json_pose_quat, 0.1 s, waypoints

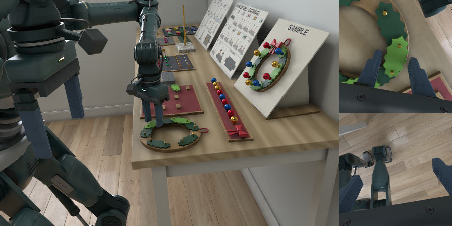R 281 -289 1044, 0 0 -100, 0 -100 0, 110. L 334 147 832, 0 0 -100, -78 63 0, 42. Base. Camera 503 -670 1253, -13 89 -43, 99 11 -7
{"right": {"position": [0.281, -0.289, 1.044], "rotation": [0.000, -1.000, 0.000, 0.000], "gripper": 0.110}, "left": {"position": [0.334, 0.147, 0.832], "rotation": [0.000, 0.432, -0.902, -0.001], "gripper": 0.042}, "base": [0.000, 0.000, 0.000]}

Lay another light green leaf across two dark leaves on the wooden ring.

{"left": {"position": [0.334, 0.153, 0.862], "rotation": [0.000, 0.430, -0.903, -0.001], "gripper": 0.043}, "base": [-0.001, 0.000, 0.001]}
